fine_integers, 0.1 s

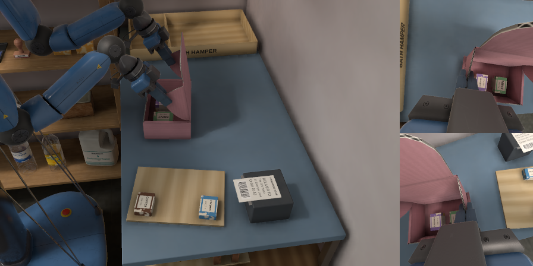R 535 -94 159, 61 -15 -78, -24 -97 0, 6. L 591 113 159, 49 -14 -86, -27 -96 0, 6. Base. Camera 388 -1003 902, 19 69 -69, 97 -25 2
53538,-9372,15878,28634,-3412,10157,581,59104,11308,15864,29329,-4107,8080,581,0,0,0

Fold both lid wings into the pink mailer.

52936,-8717,15059,27818,-4373,11339,0,58273,10995,15100,29014,-2914,9514,0,6,15,1
